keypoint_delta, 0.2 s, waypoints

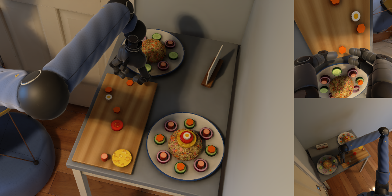R -48 1129 939, -8 99 6, -86 -10 49, 29, tips 0 -26 159, 15 25 160, -15 25 161. Base. Camera 1181, 1 80 60, 100 -2 0

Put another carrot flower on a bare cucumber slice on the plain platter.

R501503500504501497496500502t500500500i500501500m500500500 B500500500
